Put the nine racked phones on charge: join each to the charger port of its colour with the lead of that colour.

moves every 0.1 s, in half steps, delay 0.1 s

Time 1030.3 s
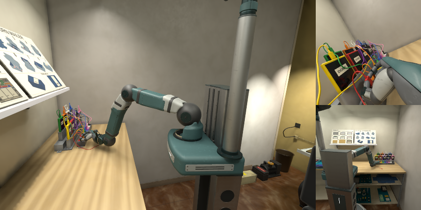C512 R370613498404523482479485597003t517534606i518560607m506545563e463529463

R500500500496500499500
R500498500493500498500
R502498499491500497500
R502498499491500497500
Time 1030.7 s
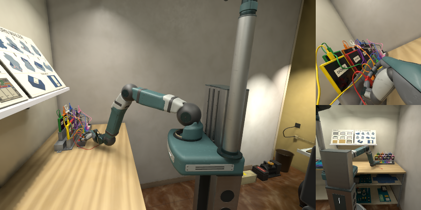C512 R370613498405523482479489597003t517534606i518560607m506545563e463529462

R500500500
R500502500497500499500
R502504499497500499500
R503506501
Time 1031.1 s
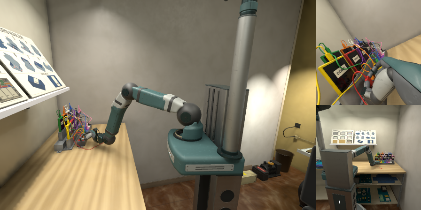C512 R370612498405524481479493597003t517534606i518560607m506545563e464527462

R501508502496500499500
R501508502
R502508499497500499500
R502508499497500499500
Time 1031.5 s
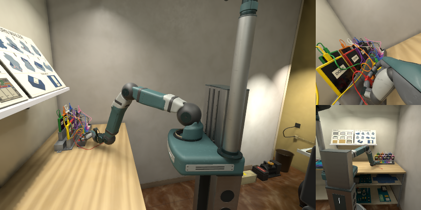C512 R370613498405524481479495598003t518534606i518560607m506545563e464527462

hold
hold
hold
hold
hold
